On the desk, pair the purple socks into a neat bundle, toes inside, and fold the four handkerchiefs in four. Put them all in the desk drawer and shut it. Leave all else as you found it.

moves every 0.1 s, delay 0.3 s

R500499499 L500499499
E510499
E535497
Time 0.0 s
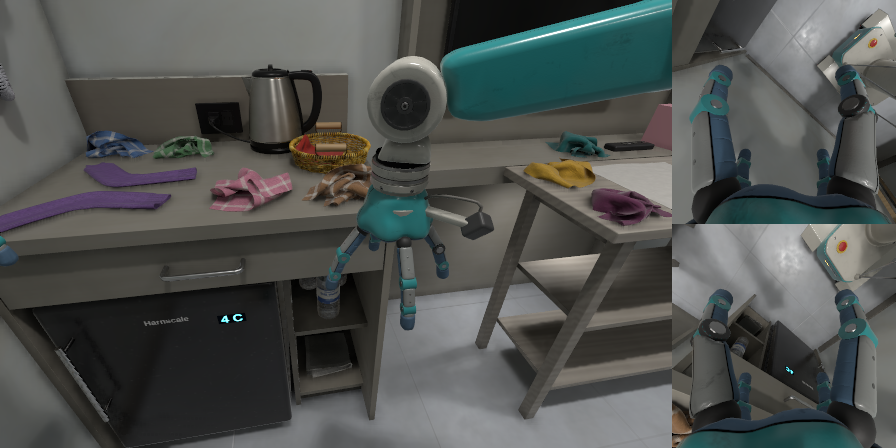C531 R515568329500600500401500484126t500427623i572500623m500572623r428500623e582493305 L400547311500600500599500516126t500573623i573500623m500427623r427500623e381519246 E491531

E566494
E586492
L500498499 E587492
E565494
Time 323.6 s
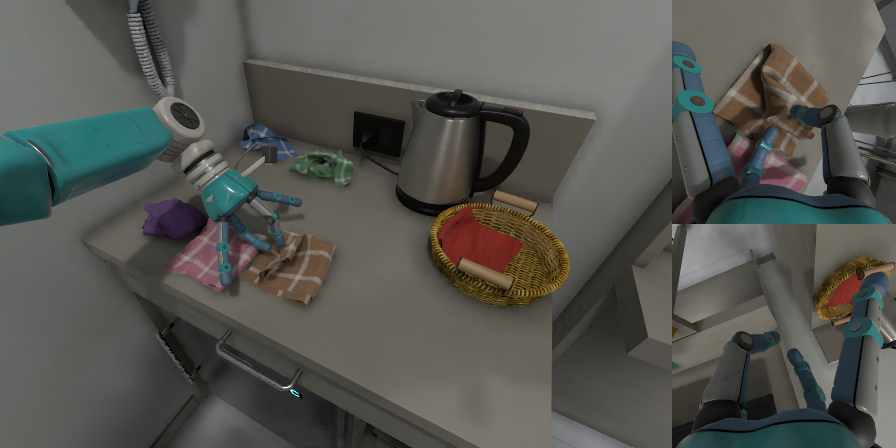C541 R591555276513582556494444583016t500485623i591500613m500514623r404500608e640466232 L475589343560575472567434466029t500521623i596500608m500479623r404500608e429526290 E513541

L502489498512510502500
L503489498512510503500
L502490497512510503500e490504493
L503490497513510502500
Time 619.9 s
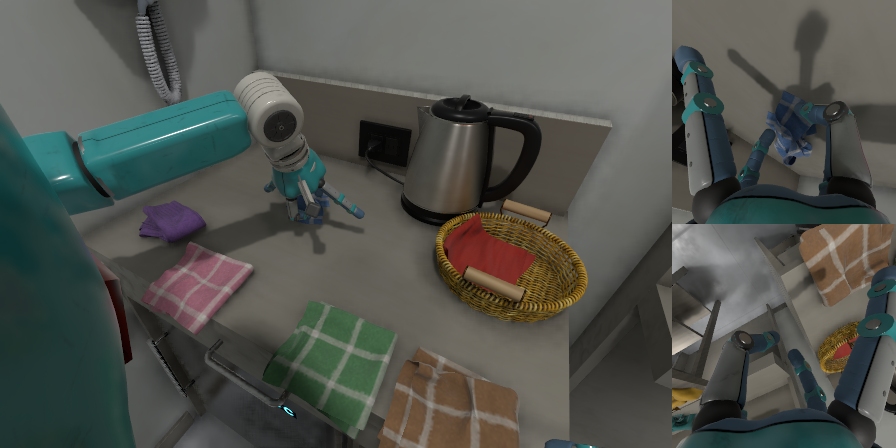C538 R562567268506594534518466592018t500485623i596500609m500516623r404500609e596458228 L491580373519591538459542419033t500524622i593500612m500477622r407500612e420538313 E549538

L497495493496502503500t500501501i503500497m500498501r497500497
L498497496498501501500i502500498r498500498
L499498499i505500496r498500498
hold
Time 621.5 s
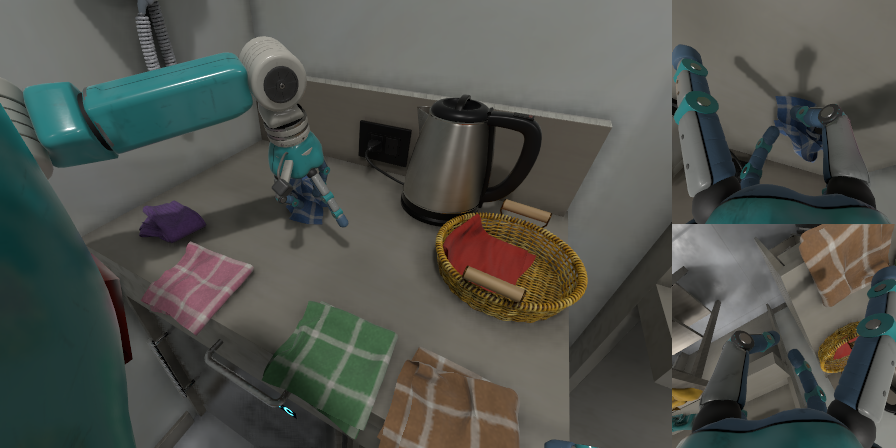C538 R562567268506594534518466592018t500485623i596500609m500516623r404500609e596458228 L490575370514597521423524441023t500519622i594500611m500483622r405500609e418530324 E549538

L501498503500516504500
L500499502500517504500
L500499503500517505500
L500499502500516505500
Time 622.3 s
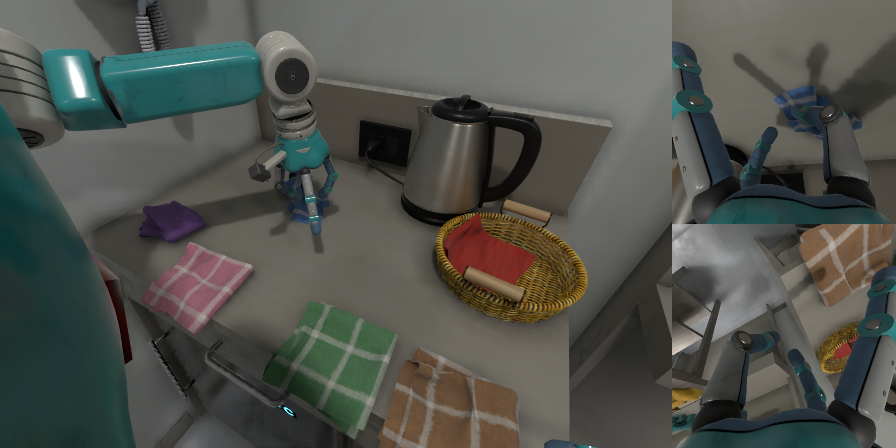C538 R562567268506594534518466592018t500485623i596500609m500516623r404500609e596458228 L490575372509598516402511484026t500520623i596500609m500480623r404500608e420522332 E549538

L500499502499516504500
L501499502499517503500
L500499502500517502500
L500499502499517502500
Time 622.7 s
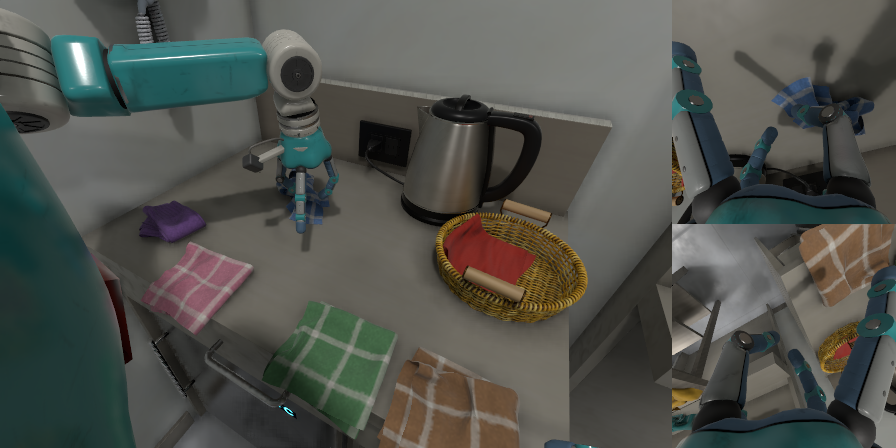C538 R562567268506594534518466592018t500485623i596500609m500516623r404500609e596458228 L491575374506599514401504512026t500520623i596500609m500480623r404500608e421519336 E549538

L500500502499517502500
L501500503499517502500
L500500503499516502500
L500501502499516502500
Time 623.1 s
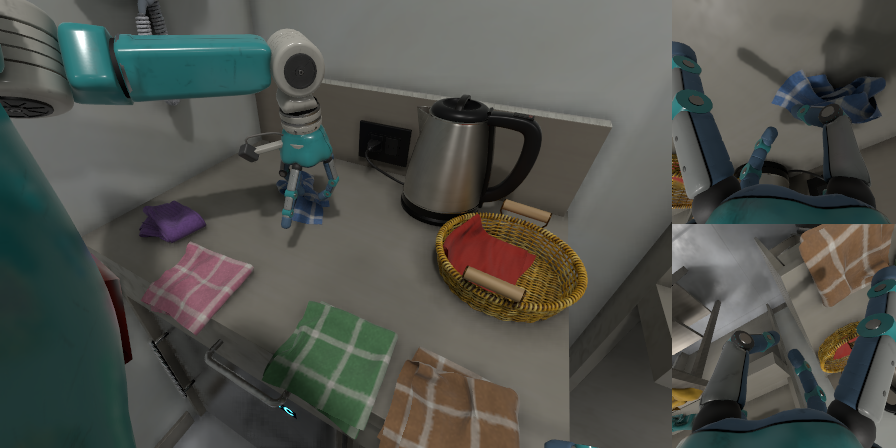C538 R562567268506594534518466592018t500485623i596500609m500516623r404500609e596458228 L491575375505599511407501538026t500520623i596500609m500480623r404500608e422516338 E549538

L500502502500517502500
L501502502500517502500
L501501502499517503500
L500502502499517503500
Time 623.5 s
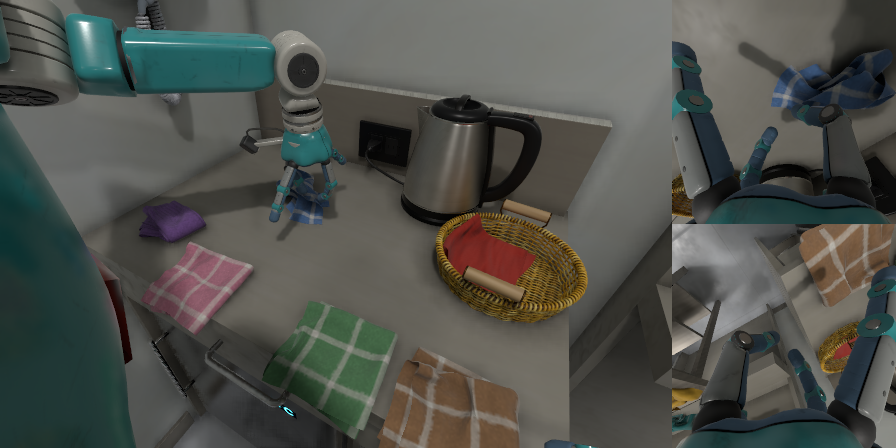C538 R562567268506594534518466592018t500485623i596500609m500516623r404500609e596458228 L491576376505600509420499560026t500520623i596500609m500480623r404500608e423514340 E549538

L500503503499516502500
L500504503499516502500
L500504502499517502500
L501505502499515502500
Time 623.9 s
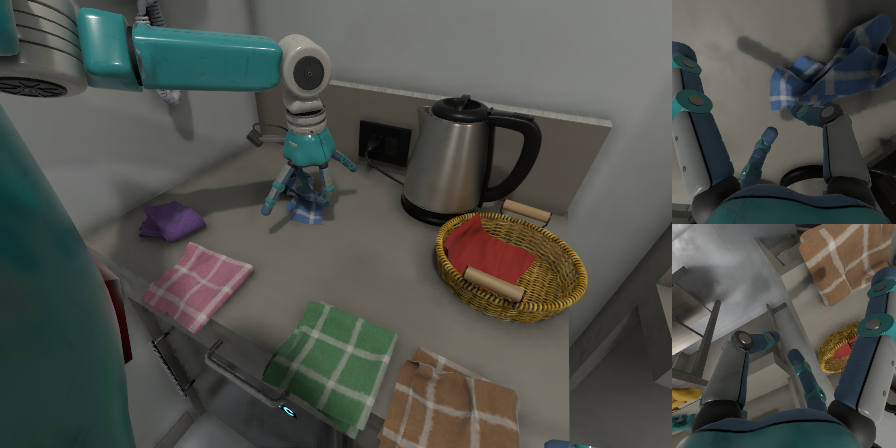C538 R562567268506594534518466592018t500485623i596500609m500516623r404500609e596458228 L492578377503600506439497579026t500520623i596500609m500480623r404500608e425512342 E549538

L500506502499513501500
L500509501499510501500
L500511501499506501500
L500507500500503500500
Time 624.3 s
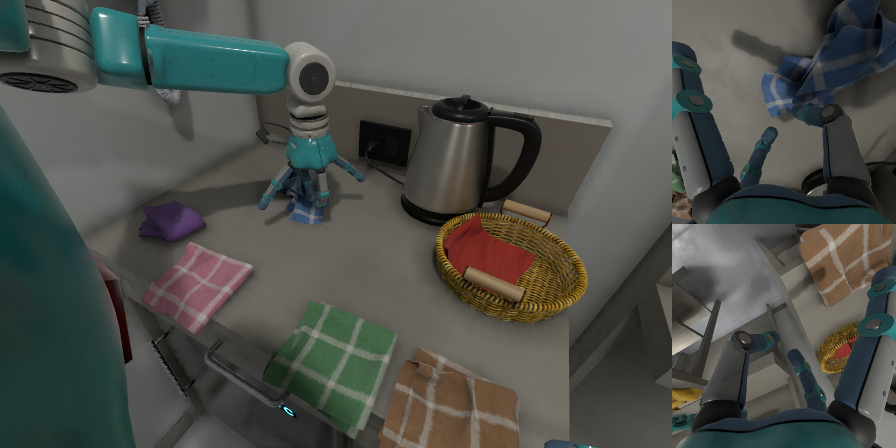C538 R562567268506594534518466592018t500485623i596500609m500516623r404500609e596458228 L492580378501600504457496590026t500520623i596500609m500480623r404500608e428512343 E549538

hold
hold
hold
hold
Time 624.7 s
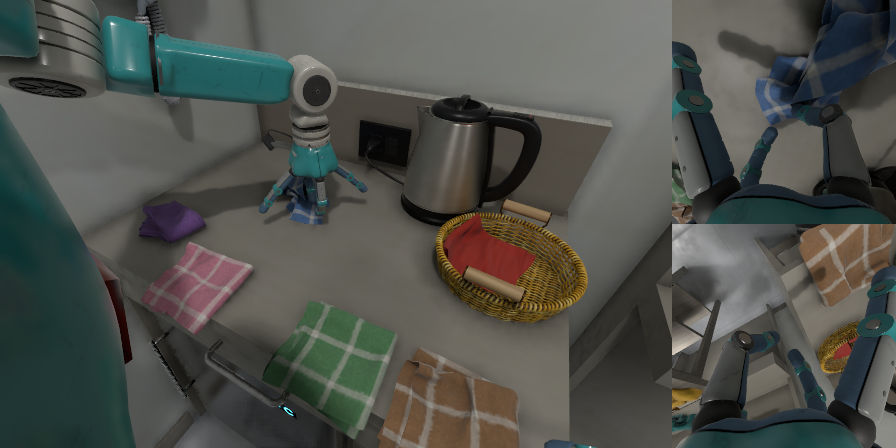C538 R562567268506594534518466592018t500485623i596500609m500516623r404500609e596458228 L492585379501600503467497594026t500520623i596500609m500480623r404500608e430513343 E549538

hold
L500495500500498500500
L499492500500497500500
L499491499500495500500
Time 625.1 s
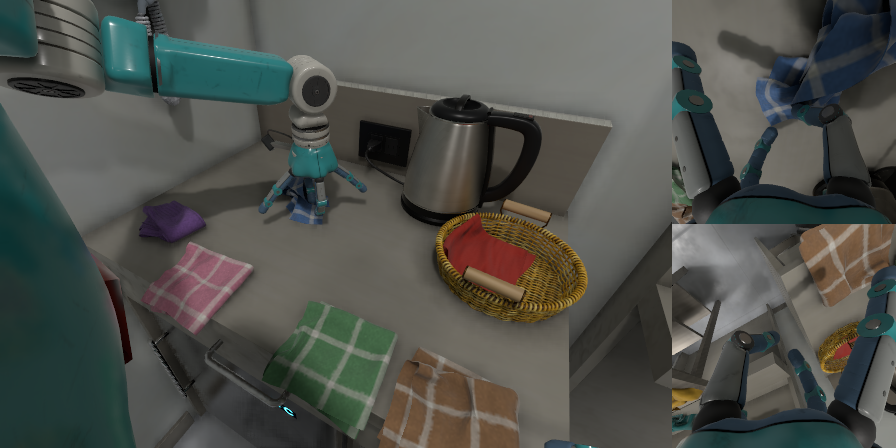C538 R562567268506594534518466592018t500485623i596500609m500516623r404500609e596458228 L492585379501600503467497594026t500520623i596500609m500480623r404500608e430513343 E549538

L499492498500493500500
L498494496500489499500
L497497493500486499500
L496498492500485500500
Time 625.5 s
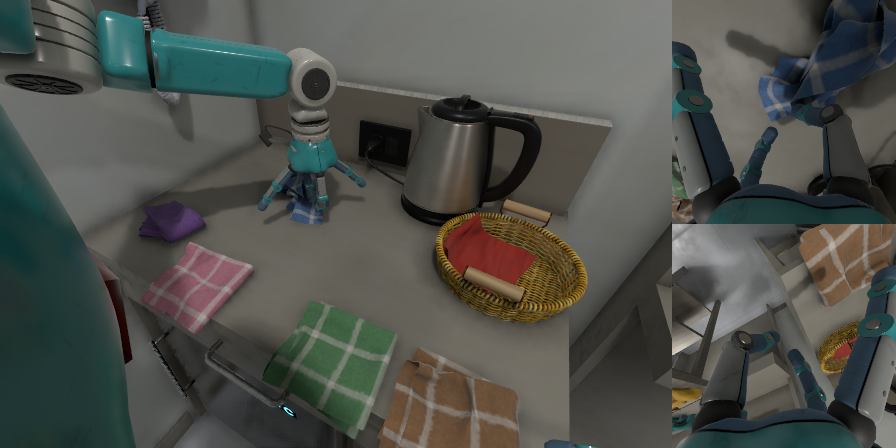C538 R562567268506594534518466592018t500485623i596500609m500516623r404500609e596458228 L492582379500600503461497592026t500520623i596500609m500480623r404500608e429512343 E549538

L497500494500486500500
L499504497500490499500
L500508499500494499500
L499510501500496500500
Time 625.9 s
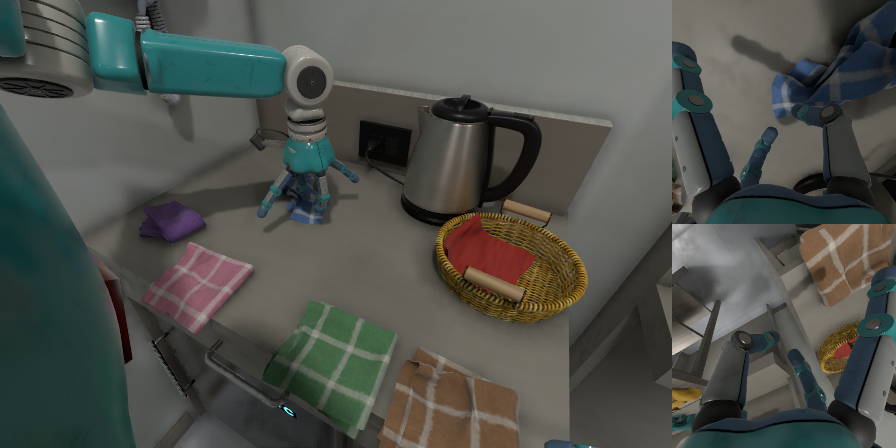C538 R562567268506594534518466592018t500485623i596500609m500516623r404500609e596458228 L491581376500600503443497582026t500520623i596500609m500480623r404500608e427513342 E549538

L499510502
L500507503500499500500
L501505503
hold
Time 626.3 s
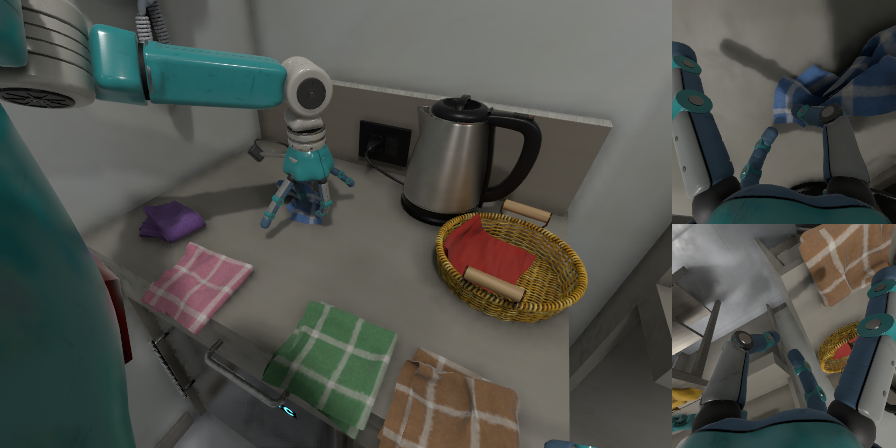C538 R562567268506594534518466592018t500485623i596500609m500516623r404500609e596458228 L491585376501600503436498577026t500520623i596500609m500480623r404500608e427515341 E549538

hold
hold
hold
L499500501
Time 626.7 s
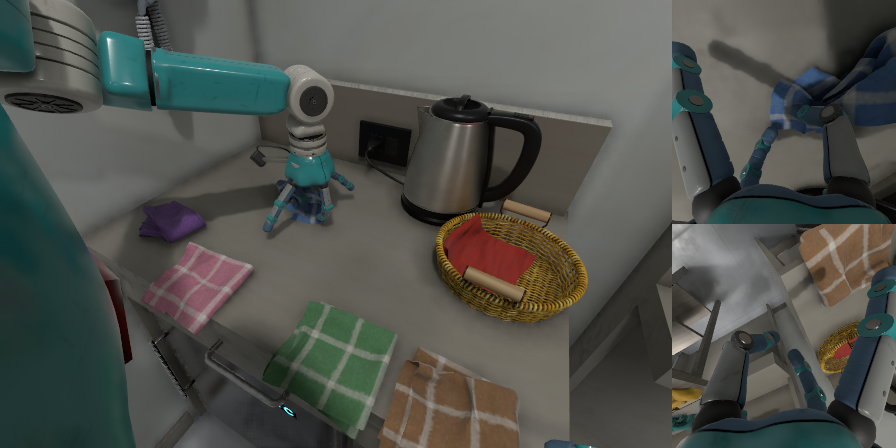C538 R562567268506594534518466592018t500485623i596500609m500516623r404500609e596458228 L491587377500600503435498576026t500520623i596500609m500480623r404500608e429516341 E549538

L499501501
L499500500
L499499500
hold
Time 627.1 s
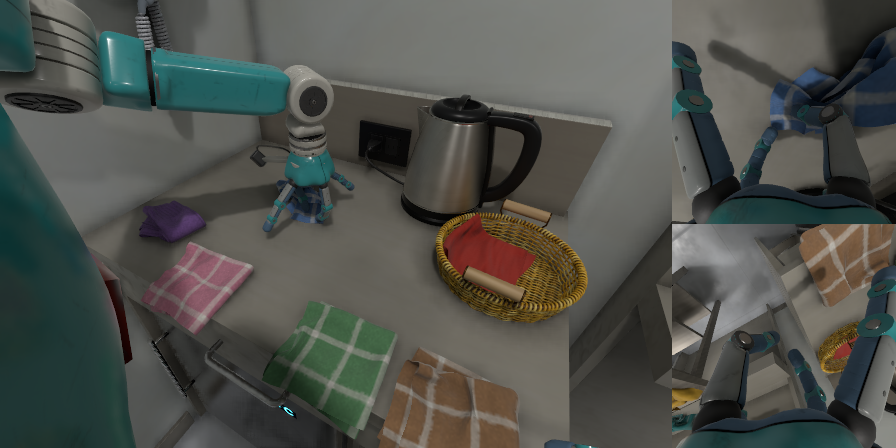C538 R562567268506594534518466592018t500485623i596500609m500516623r404500609e596458228 L491588377501600503435498576026t500520623i596500609m500480623r404500608e429516341 E549538

hold
hold
L500500500
L500502500
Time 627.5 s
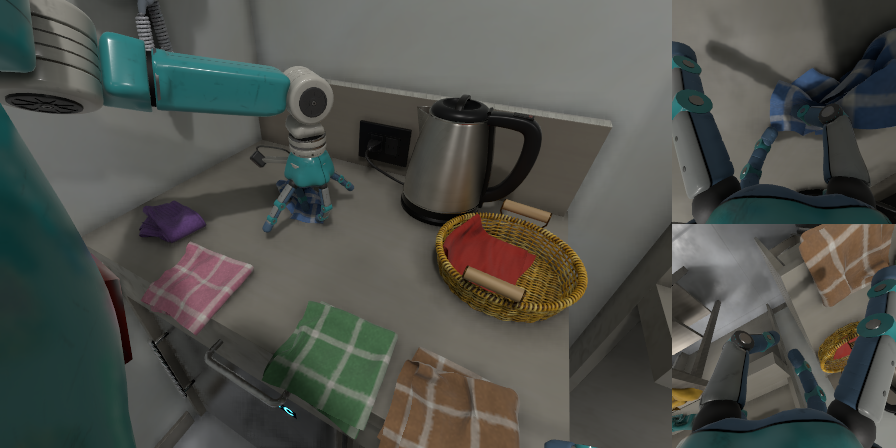C538 R562567268506594534518466592018t500485623i596500609m500516623r404500609e596458228 L491588378501600503435498576026t500520623i596500609m500480623r404500608e429516341 E549538

L499503499
L499503499
L499504499500501500500m500499500
hold
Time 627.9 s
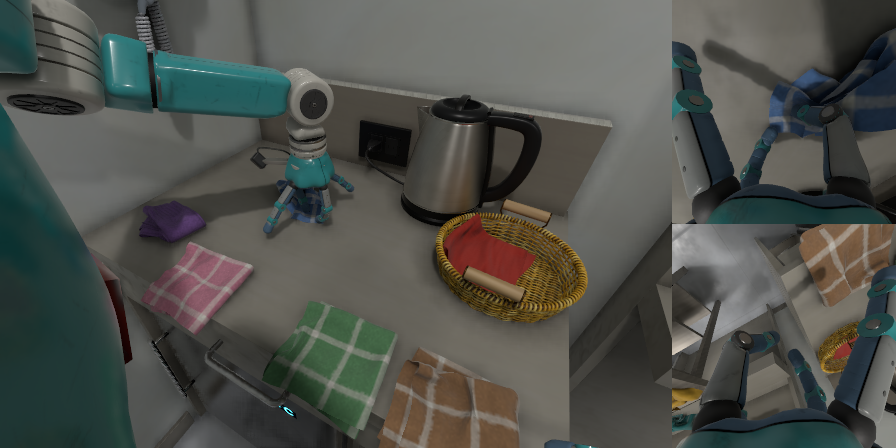C538 R562567268506594534518466592018t500485623i596500609m500516623r404500609e596458228 L491589378501600503435498576026t500520623i596500609m500480623r404500608e430516341 E549538

Lm500498501
Lt500501501m500497501
hold
Lm500497502
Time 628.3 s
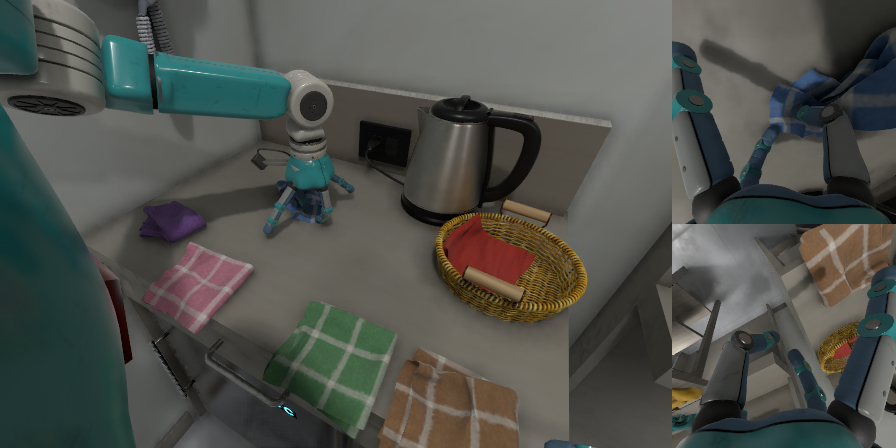C538 R562567268506594534518466592018t500485623i596500609m500516623r404500609e596458228 L491589378501600504436498577025t500520622i596500609m500481622r404500608e430517341 E549538

Lm500497502
hold
Lt500497501m500501502
Lt500496501m500503501
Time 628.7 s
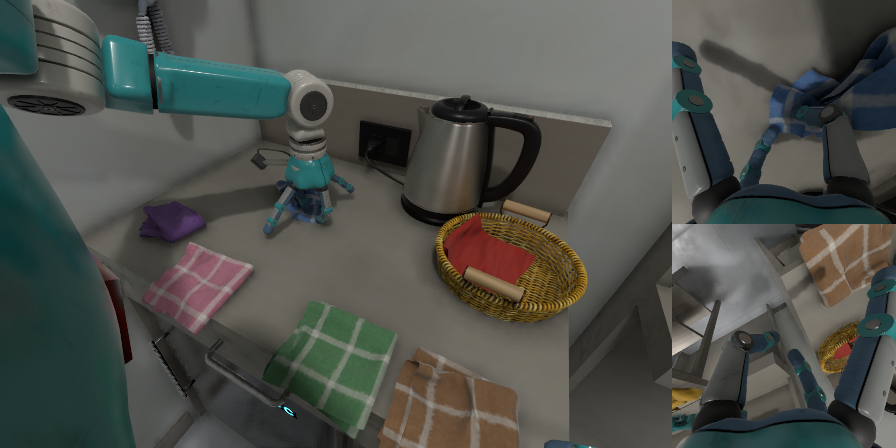C538 R562567268506594534518466592018t500485623i596500609m500516623r404500609e596458228 L491589378501600504436498577025t500519623i596500609m500481622r404500608e430517341 E549538

Lt500496500m500504500
Lt500495500m500504500
L499503499t500496500m500504500
Lt500496501m500503501
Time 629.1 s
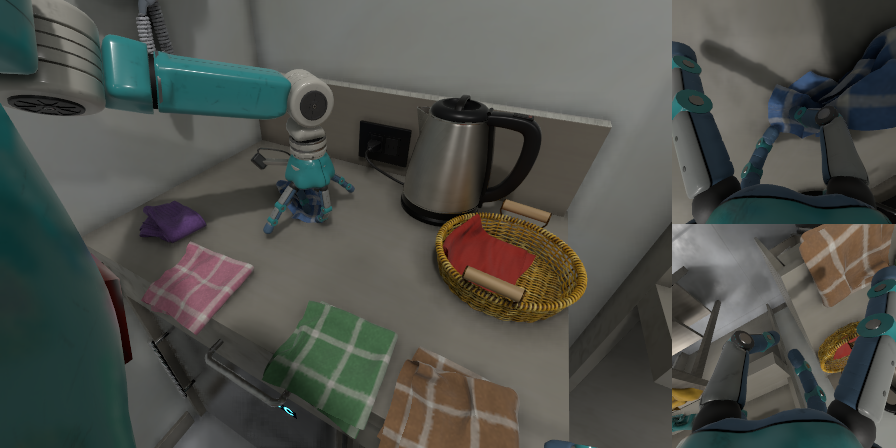C538 R562567268506594534518466592018t500485623i596500609m500516623r404500609e596458228 L491589378501600504436498577019t500516623i596500609m500484623r404500608e430517341 E549538

L499503498t500497501m500503501
Lt500497501m500503501
Lt500496501m500504501
Lt500496501m500504501
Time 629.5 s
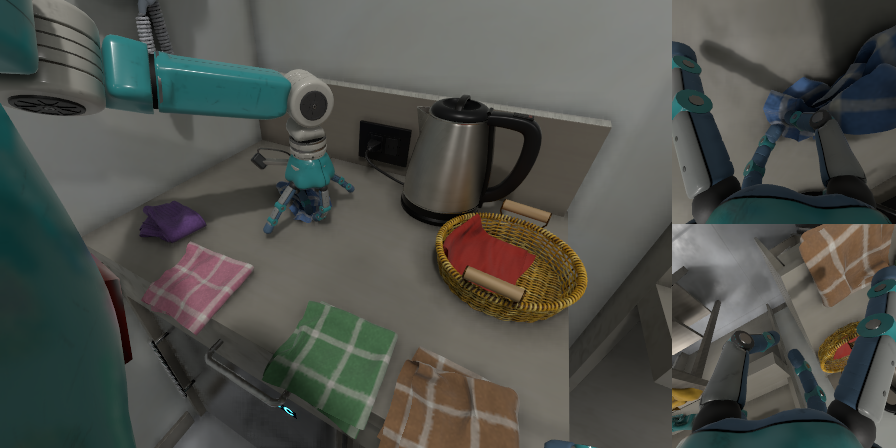C538 R562567268506594534518466592018t500485623i596500609m500516623r404500609e596458228 L491589378501600504436498577007t500509622i596500609m500489622r404500608e430517341 E549538

L499504498t500496501m500504501
Lt500501500m500506501
L499504498t500496498m500506497r501500501
Lt500491495i497500503m500512493r503500503
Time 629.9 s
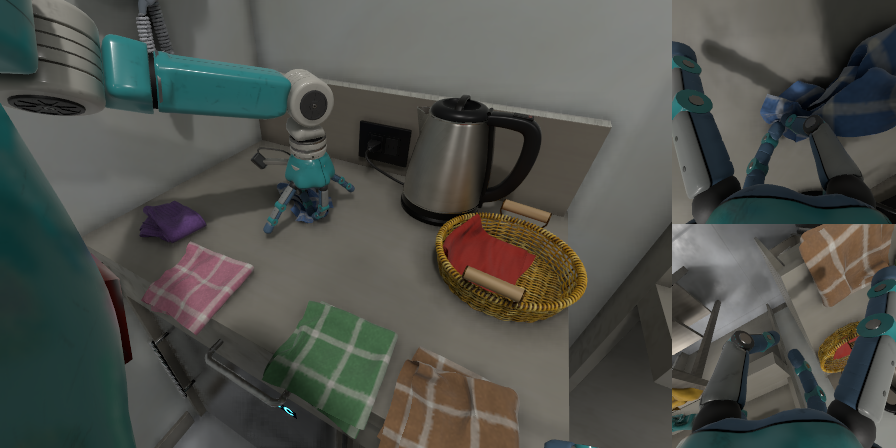C538 R562567268506594534518466592018t500485623i596500609m500516623r404500609e596458228 L491589378501600504436498577000t500505623i596500609m500492624r404500608e430517341 E549538

L498504499t500486493i495500504m500515490r505500504
L498503499i495500504r505500504
Li495500504r505500504
Li495500504r505500504
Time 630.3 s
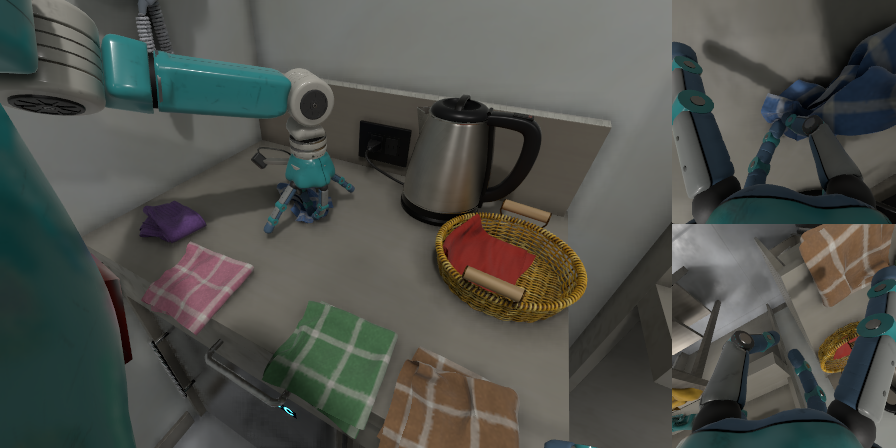C538 R562567268506594534518466592018t500485623i596500609m500516623r404500609e596458228 L491589378501600504436498577000t500505624i595500609m500494624r405500609e430517341 E549538

Li494500504r505500504
Li494500504r506500504
Li494500504r506500504
Li494500503r506500504
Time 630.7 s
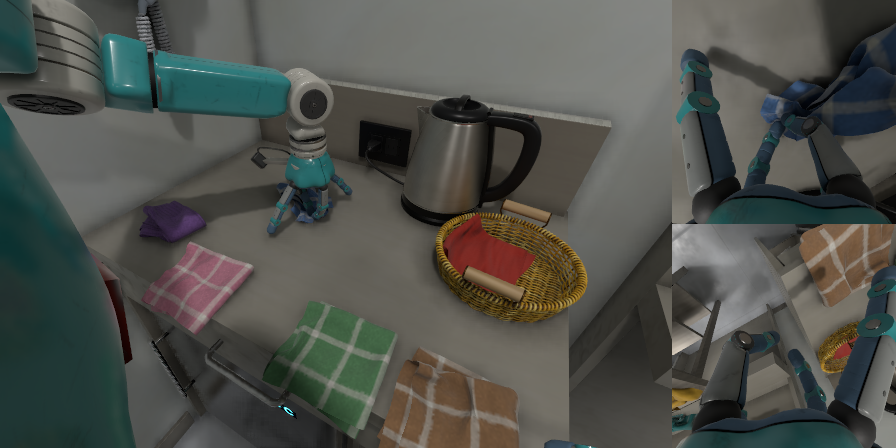C538 R562567268506594534518466592018t500485623i596500609m500516623r404500609e596458228 L491589378501600504436498577000t500505624i590500614m500493624r410500614e430516341 E549538

Li494500503r506500503
Lr504500502
Li495500502
Lr503500501
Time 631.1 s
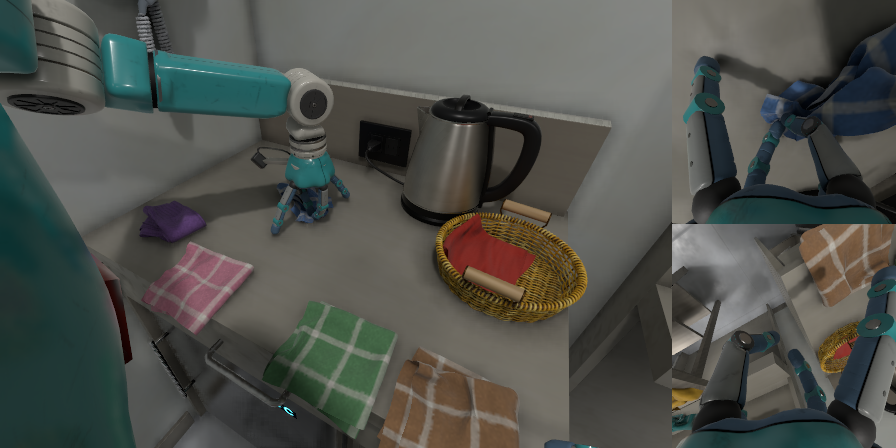C538 R562567268506594534518466592018t500485623i596500609m500516623r404500609e596458228 L491589378501600504436498577000t500505624i581500619m500493624r417500619e430516341 E549538

hold
Lr503500501
Lr502500501
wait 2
L499496499
L499492498
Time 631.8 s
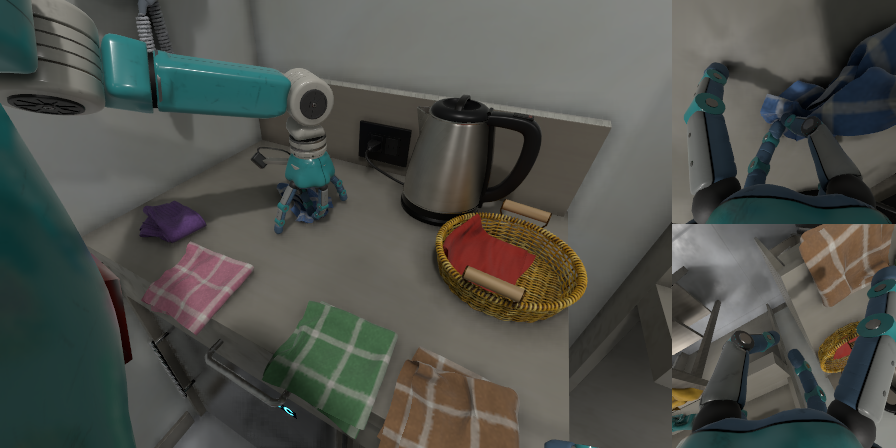C538 R562567268506594534518466592018t500485623i596500609m500516623r404500609e596458228 L491589378501600504436498577000t500505624i576500621m500493624r424500621e430516341 E549538

L499486498
L498480498500499500500
L498478497501493498500
L498478495502488497500
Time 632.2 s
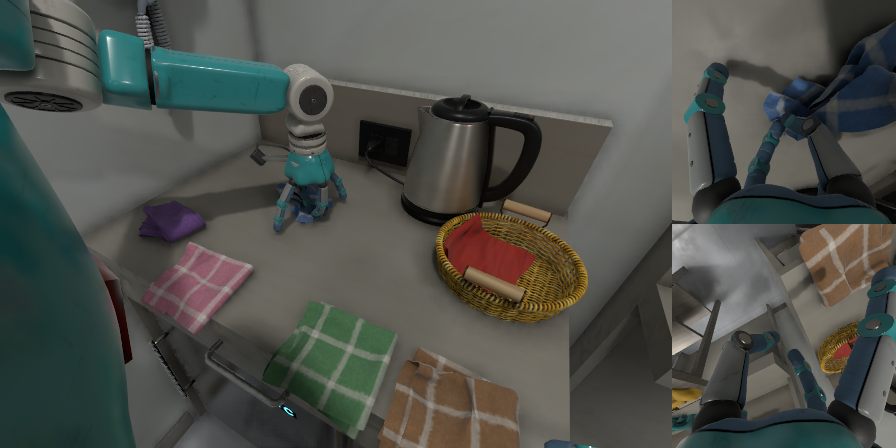C538 R562567268506594533518466592018t500485623i596500609m500516623r404500609e596458228 L491587377501600503436498577000t500505624i576500621m500493625r424500622e429516341 E549538

L497479493503486496500
L497480492503485496500
L497482490502485497500
L497483490502485497500
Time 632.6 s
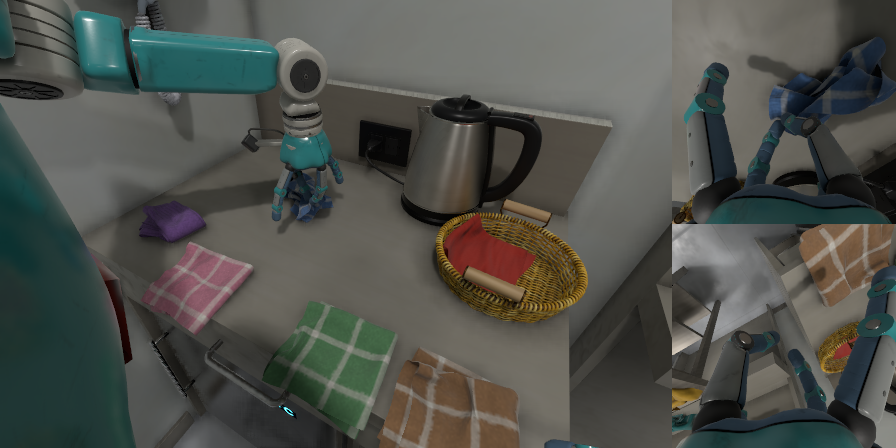C538 R562567268506594534518466592018t500485623i596500609m500516623r404500609e596458228 L490578376503600506427498568000t500504624i576500621m500493625r424500622e425513341 E549538

L497483490503485496500
L497483490503485496500
L498484491502486495500
L498485492501486493500
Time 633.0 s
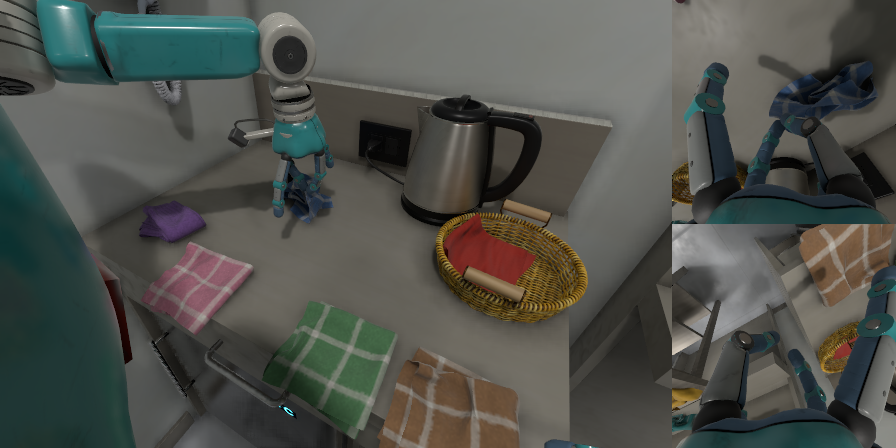C538 R562567268506594534518466592018t500485623i596500609m500516623r404500609e596458228 L489570372507599511413500549000t500504624i576500621m500493625r424500622e418511340 E549538

L497485493500487492500
L497485493500487491500
L498485492500488491500
L498485493500488491500
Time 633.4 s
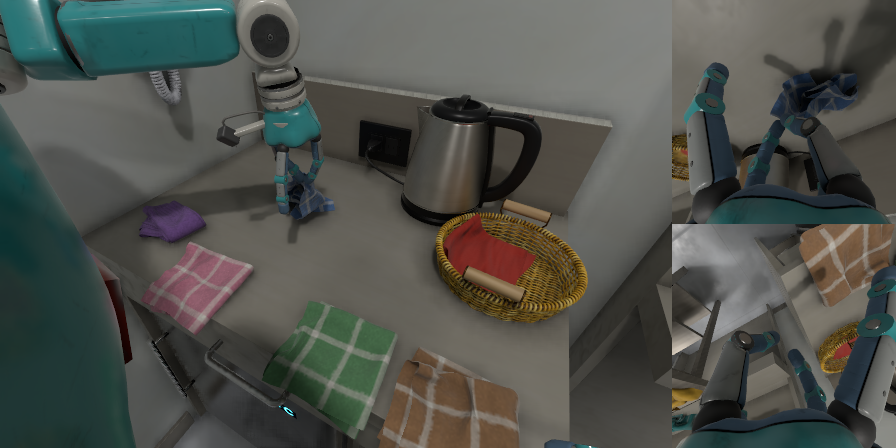C538 R562567268506594534518466592018t500485623i596500609m500516623r404500609e596458228 L488564369511598515405506532000t500504624i576500621m500493625r424500622e413511338 E549538

L498486493501487491500
L498487493501487491500
L498487493500488491500
L498487494500488491500
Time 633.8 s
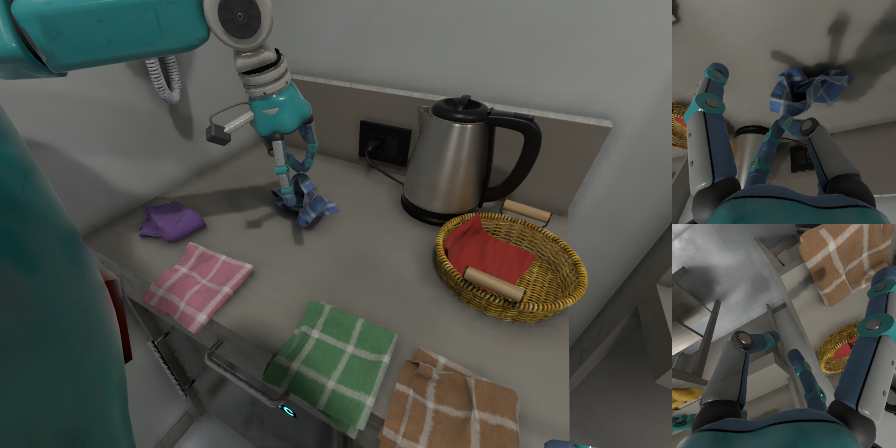C538 R562567268506594534518466592018t500485623i596500609m500516623r404500609e596458228 L487557366523595519403521511000t500502623i576500621m500494624r424500622e407511334 E549538

L499489495501488491500t500493496i501500500m500513492r499500500
L499490495501490492500r498500499e494510487
L499492495500492494500i502500499m500514492r498500499
L499494497500494496500t500498499m500507497
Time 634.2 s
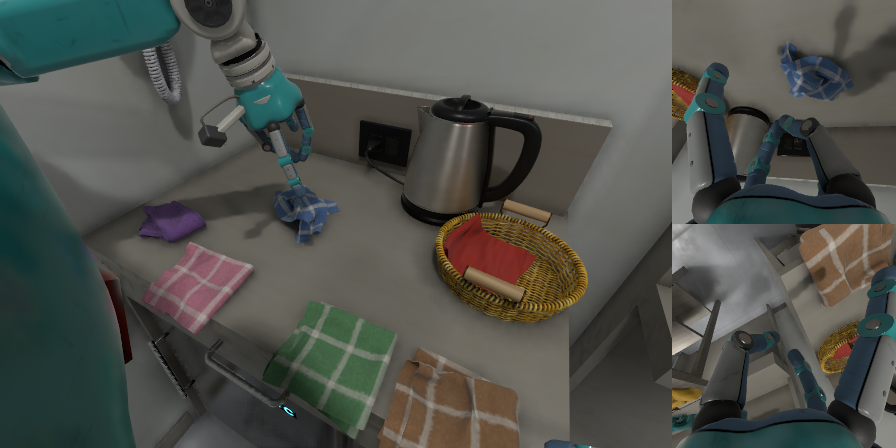C538 R562567268506594534518466592018t500485623i596500609m500516623r404500609e596458228 L487553363530592524406532494000t500502623i576500621m500494624r425500622e402513329 E549538

L499497499500497497500i506500497m500506497r494500497
L500499499500499499500t500499498i508500496r492500496
L500499499i509500495m500505496r491500495
Li507500496m500506496r493500495
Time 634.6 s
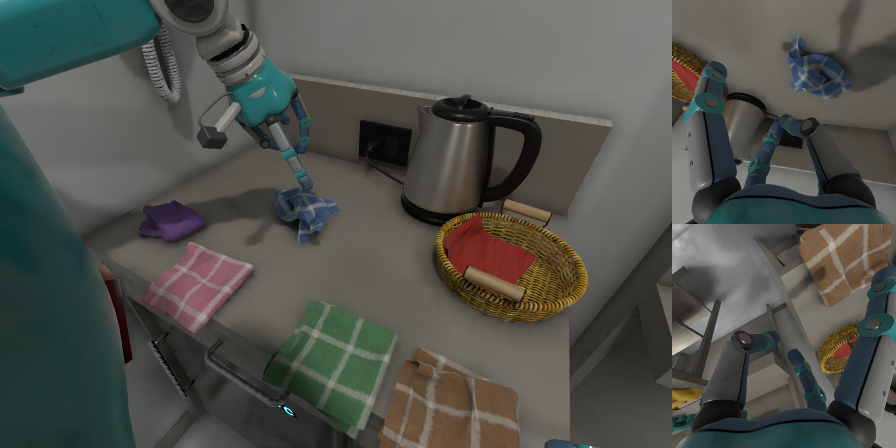C538 R562567268506594534518466592018t500485623i596500609m500516623r404500609e596458228 L487549362535589529411541483000t500502623i577500621m500493624r423500621e400516325 E549538

Lr496500497
L499499503500503502500t500504500i504500497m500499499r496500497
L498500506500506504500t500516501i506500495m500487500r493500495
L496502510501509506500t500522501i508500494m500479500r492500494
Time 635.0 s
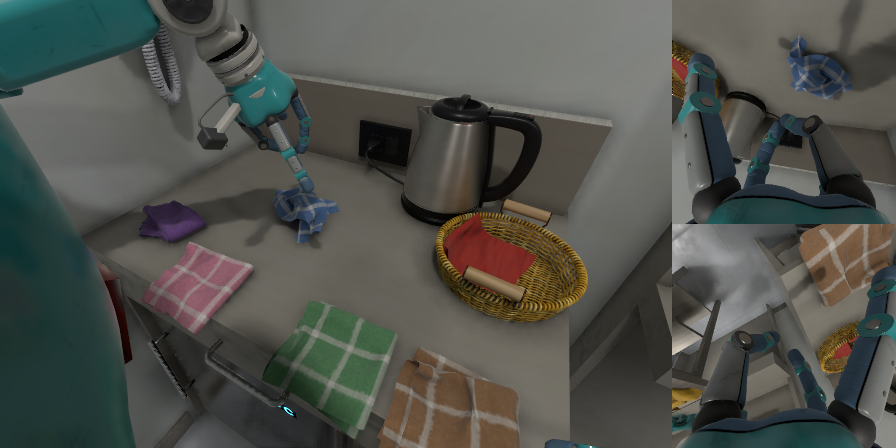C538 R562567268506594534518466592018t500485623i596500609m500516623r404500609e596458228 L487549362536588530411542482000t500504623i587500616m500494623r413500616e400516324 E549538

L496504512501511507500t500519500
L495506515501513508500
L495507516501514509500
L494509517501514510500r499500499
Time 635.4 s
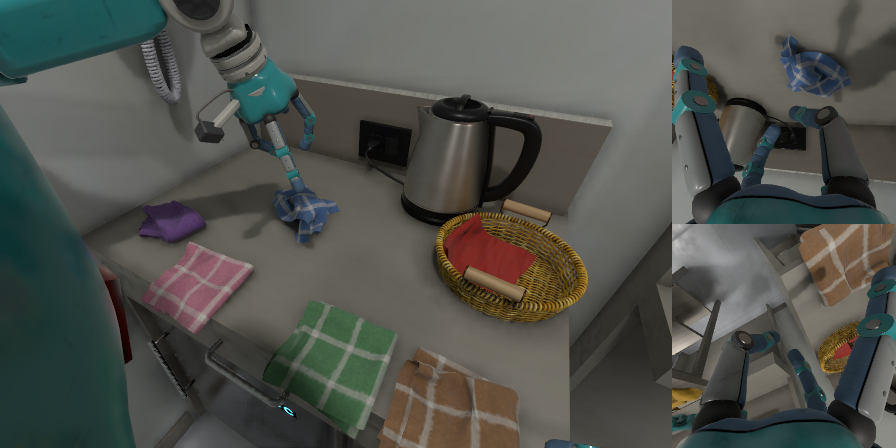C538 R562567268506594534518466592018t500485623i596500609m500516623r404500609e596458228 L486550365533591527407536492026t500520624i594500610m500482623r406500610e400513327 E549538

L494510517501514510500
L494512517501515509500
L494513517501515509500
L494514517501514509500
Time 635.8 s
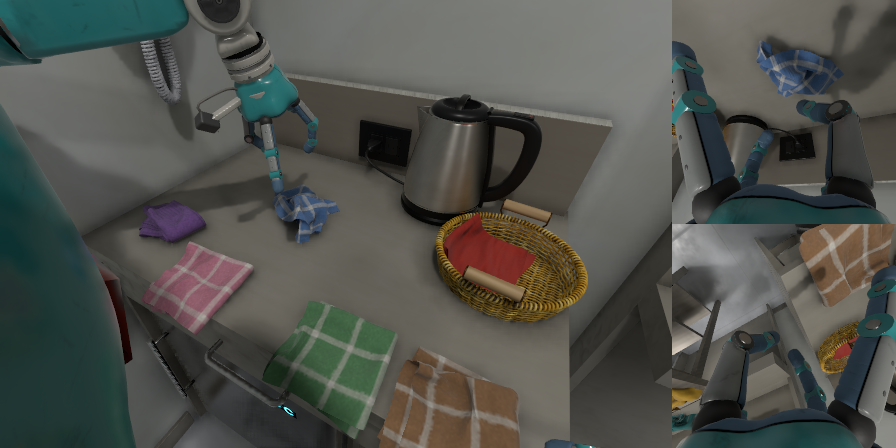C538 R562567268506594534518466592018t500485623i596500609m500516623r404500609e596458228 L483554372525594522403522512041t500527623i596500609m500473623r404500609e402508333 E549538

L494514518501514510500m500501500
L493514518500515509500
L493516518498515508500
L493519518496515507500
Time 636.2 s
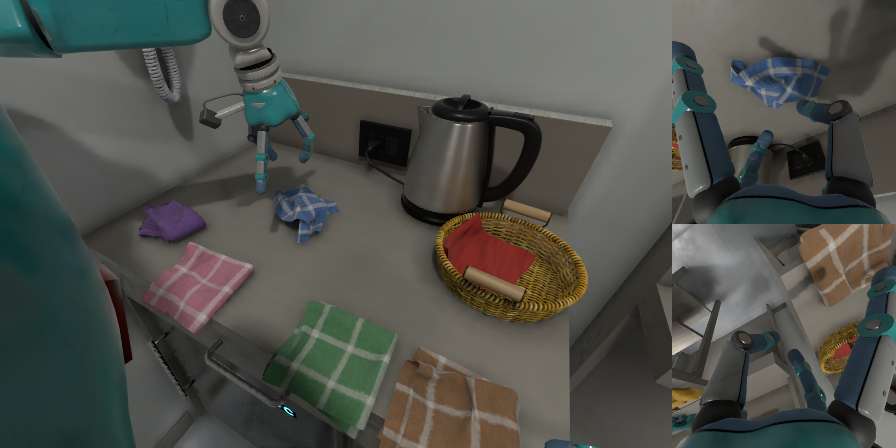C538 R562567268506594534518466592018t500485623i596500609m500516623r404500609e596458228 L481561380516597518406509534041t500527623i596500609m500473623r404500608e407506337 E549538

L493521518495514506500
L493521518495513506500
L494520516496512505500
L495517513497510504500
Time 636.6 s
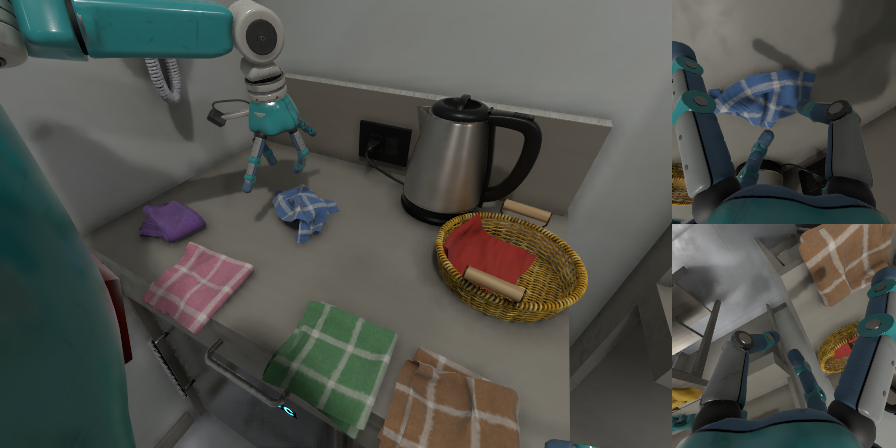C538 R562567268506594534518466592018t500485623i596500609m500516623r404500609e596458228 L478569388507599512416500554040t500527623i596500609m500474623r404500608e413506341 E549538

L496512510497507503500
L498506505498504502500
hold
hold
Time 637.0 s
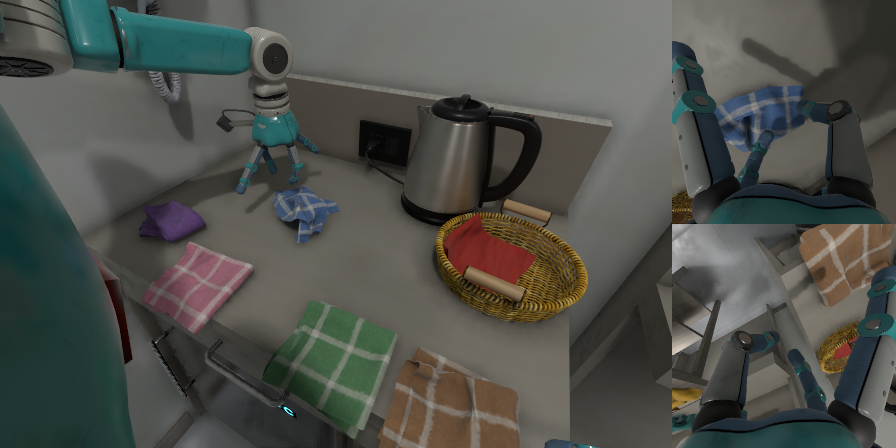C538 R562567268506594534518466592018t500485623i596500609m500516623r404500609e596458228 L475578395502600504426498568040t500527623i596500609m500474623r404500608e422508343 E549538

hold
L499501499
L500505499
L500508499
L500509499
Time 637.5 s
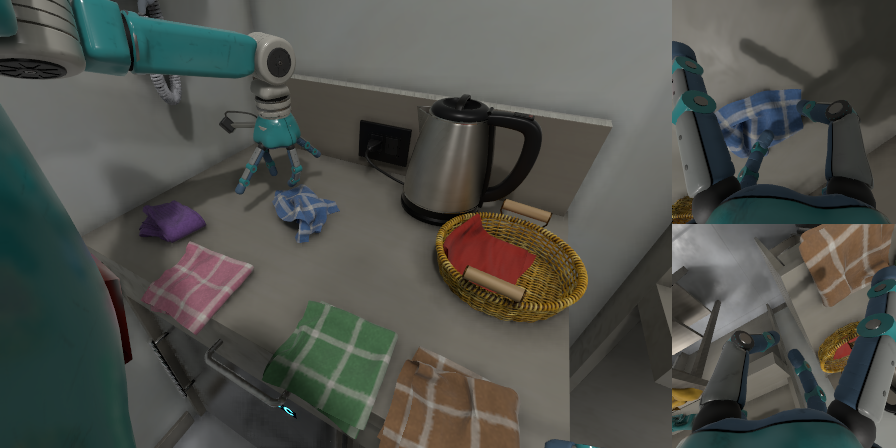C538 R562567268506594534518466592018t500485623i596500609m500516623r404500609e596458228 L475579396501600503428498569040t500527623i596500609m500474623r404500608e425509344 E549538

L500510499501500500500
L501511499
L500509499
L500505499
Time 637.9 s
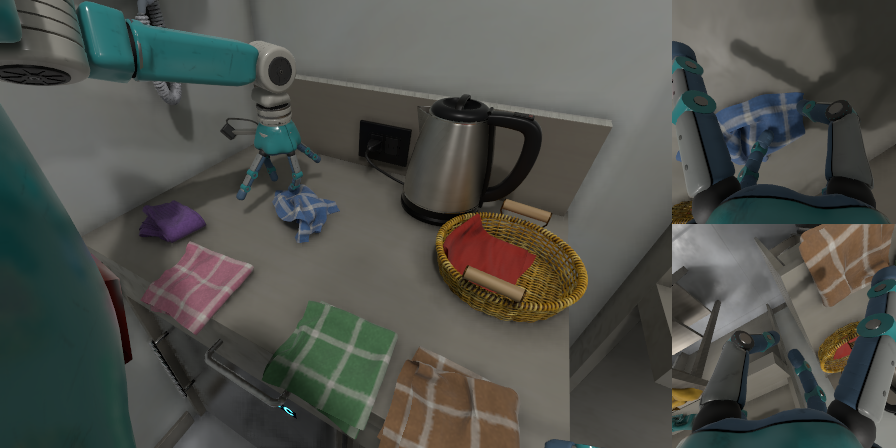C538 R562567268506594534518466592018t500485623i596500609m500516623r404500609e596458228 L475583395501600503428498569040t500527623i596500609m500474623r404500608e426510343 E549538

L500502499500500499500
hold
hold
hold
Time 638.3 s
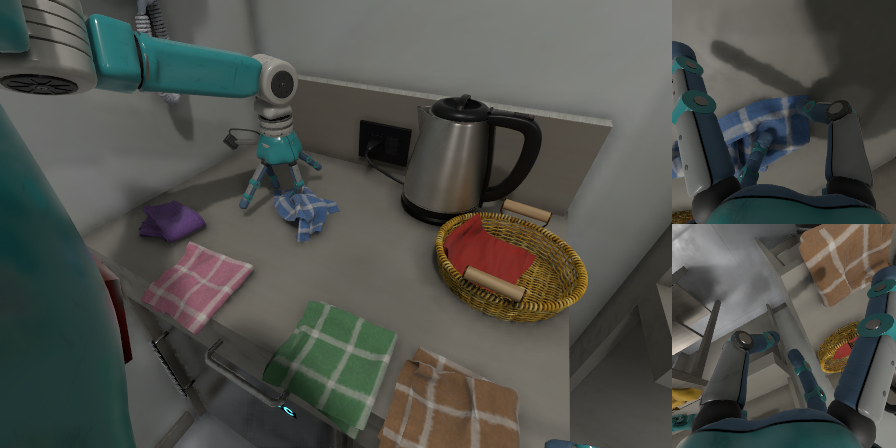C538 R562567268506594534518466592018t500485623i596500609m500516623r404500609e596458228 L476587395501600504428498569040t500527623i596500609m500474623r404500608e427512343 E549538

L499499500
L499500500
L500501499
L500502499
L500503500
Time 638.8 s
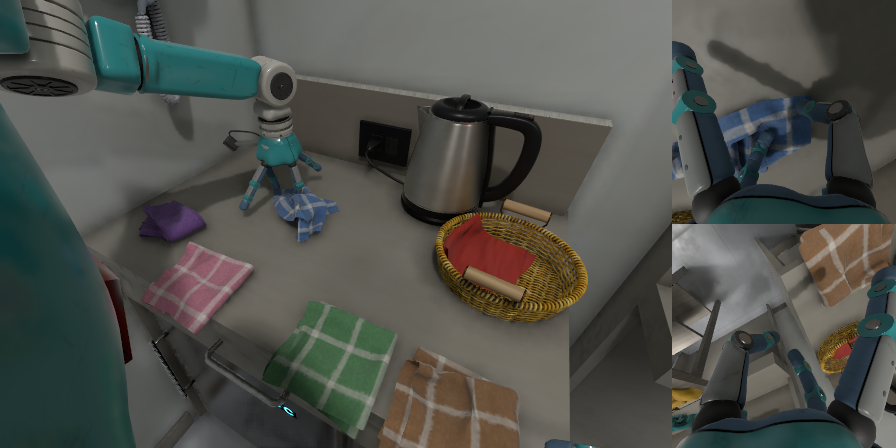C538 R562567268506594534518466592018t500485623i596500609m500516623r404500609e596458228 L476588395501600504428498569040t500527623i596500609m500474623r404500608e427512343 E549538

L500503500t500499500m500499500
L499504500
hold
Lm500497501
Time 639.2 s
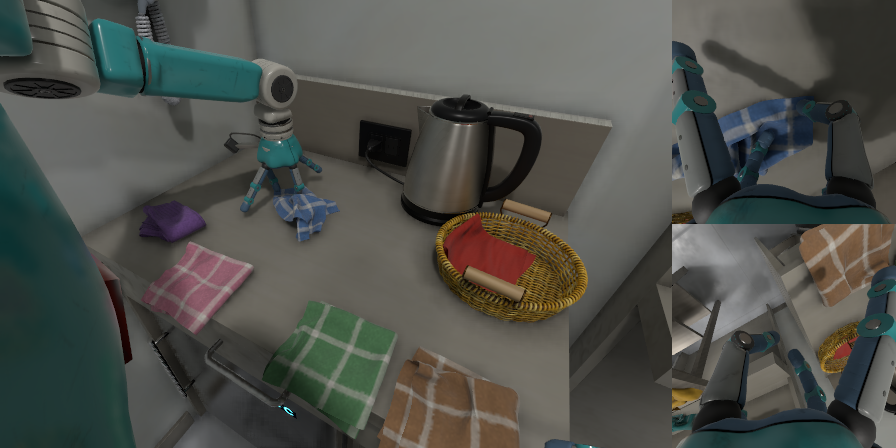C538 R562567268506594534518466592018t500485623i596500609m500516623r404500609e596458228 L476589395502600504428499569039t500527623i596500609m500475623r404500608e428513343 E549538

Lm500496502
hold
Lm500495502
Lt500497499m500501500r501500501
Lt500494498i497500503m500507498r504500503
Lt500491496i495500504m500512496r505500504
Lt500492497i495500504m500511497r505500504
L499502499t500494498i495500504r505500504
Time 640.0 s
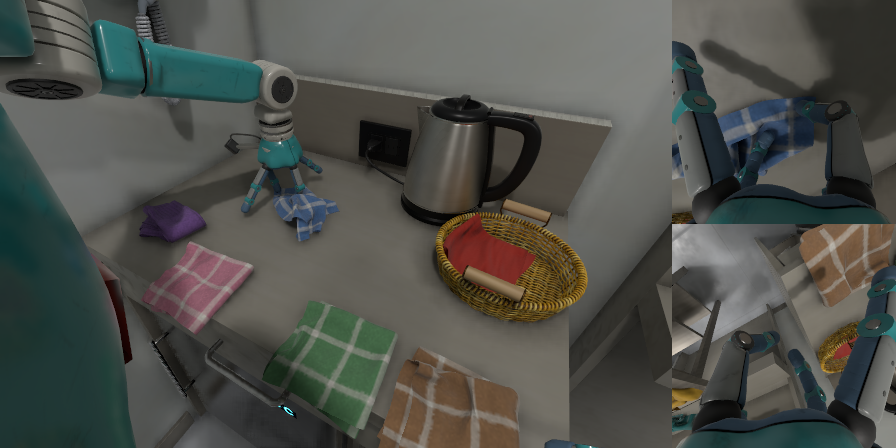C538 R562567268506594534518466592018t500485623i596500609m500516623r404500609e596458228 L476589396502600503428499569037t500526623i596500609m500475622r404500608e428513343 E549538

Lt500496500i495500504m500505499r505500504
L499502499t500497500i495500504m500504500r506500504
Lt500497500i494500504r506500504
L499503499t500498501m500503500r506500504
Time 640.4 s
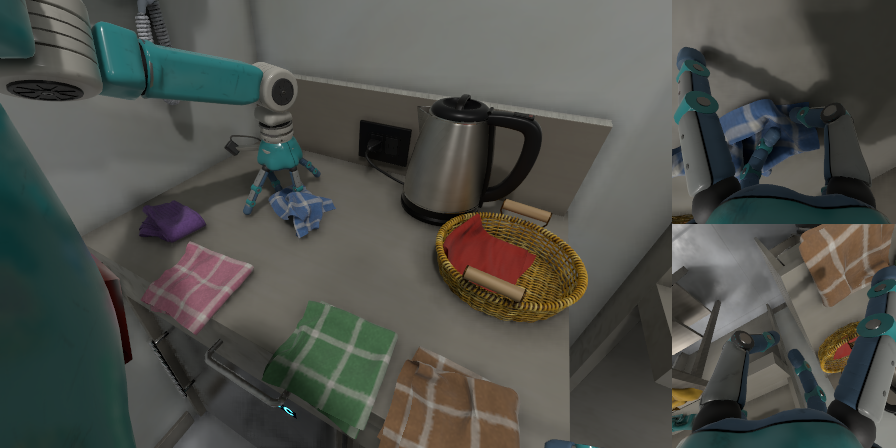C538 R562567268506594534518466592018t500485623i596500609m500516623r404500609e596458228 L476590395501600504428499569016t500516619i591500613m500487618r409500613e429513342 E549538

Lt500498501m500503500r506500503
Lt500498501i496500503r506500503
Lt500498501i495500503m500503500
L500503499500500500500t500498501i496500503m500503500r505500502
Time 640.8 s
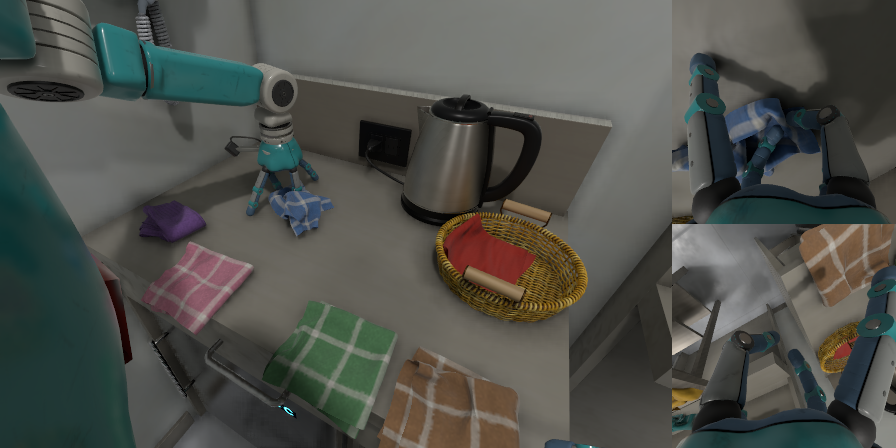C538 R562567268506594534518466592018t500485623i596500609m500516623r404500609e596458228 L476590396501600504428498569006t500511618i586500617m500491617r416500618e429514342 E549538

Li498500501m500504499
Lt500497500m500505499
L499503499i499500500
Li501500499m500506498
